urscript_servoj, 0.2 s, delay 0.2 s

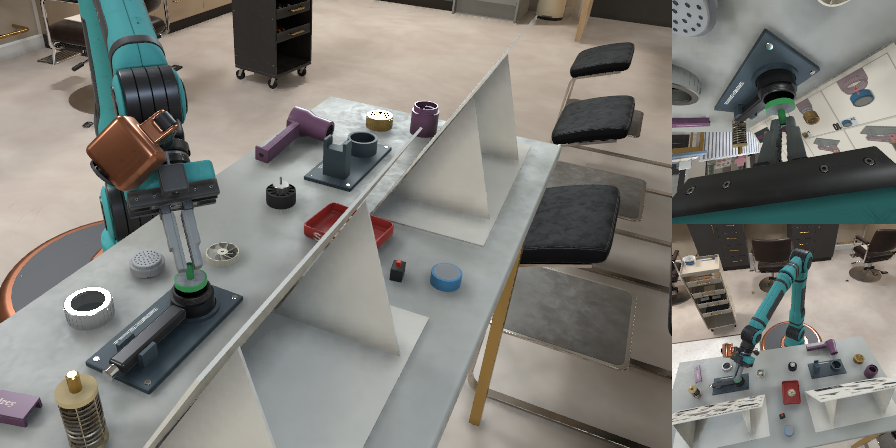R joints 55 -8 119 0 21 0, 442 -534 82, 43 -60 -67, 81 58 0, 8. Camera 726 -1110 537, -14 83 -54, 98 19 4
servoj([0.9517, -0.1437, 2.0767, 0.0045, 0.3695, -0.0085])
rq_move(236)

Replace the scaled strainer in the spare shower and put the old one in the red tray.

servoj([0.9520, -0.1411, 2.0896, 0.0062, 0.3551, -0.0099])
rq_move(254)
